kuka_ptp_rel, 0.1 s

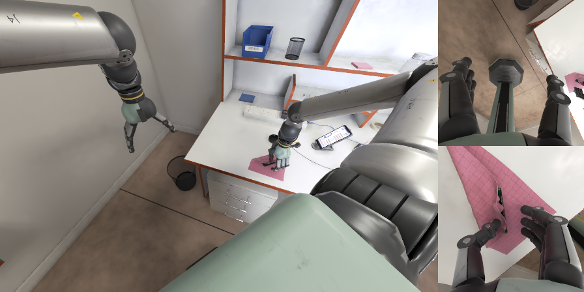R joints -19 108 -17 114 -50 2 -51, 347 -516 33, 0 0 -100, -97 23 0, 34, tips 0 -27 145, 23 25 146, 0 25 147, -23 25 146. L joints 127 -3 -119 76 -69 43 -103, 559 -37 292, 0 0 -100, 0 -100 0, 126, tips 0 76 145, 23 -74 147, 0 -74 147, -23 -74 147. Torso joints 675. Base. Camera 122 -45 650, 57 -35 -74, -52 -85 0

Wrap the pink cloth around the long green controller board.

R: PTP_REL {A1 2.86, A2 1.39, A3 -4.82, A4 2.34, A5 2.28, A6 -0.78, A7 0.47}
R: GRIP(34.3)
